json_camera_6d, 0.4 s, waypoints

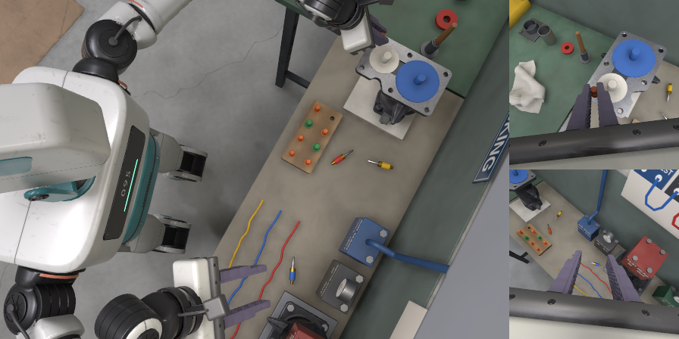R 7 195 709, 60 3 80, 10 99 -12, 46. L 276 -293 934, 60 0 80, 15 98 -12, 11. Base. Camera 1135, 0 -12 -99
{"right": {"position": [0.007, 0.195, 0.709], "rotation": [0.793, -0.153, -0.590, 0.103, 0.988, -0.118], "gripper": 0.046}, "left": {"position": [0.276, -0.293, 0.934], "rotation": [0.788, -0.193, -0.585, 0.152, 0.981, -0.118], "gripper": 0.011}, "base": [0.000, 0.000, 0.000]}

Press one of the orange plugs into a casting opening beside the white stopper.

{"right": {"position": [0.007, 0.195, 0.709], "rotation": [0.793, -0.153, -0.590, 0.103, 0.988, -0.118], "gripper": 0.046}, "left": {"position": [0.285, -0.310, 0.948], "rotation": [0.784, -0.207, -0.585, 0.172, 0.978, -0.115], "gripper": 0.000}, "base": [0.000, 0.000, 0.000]}
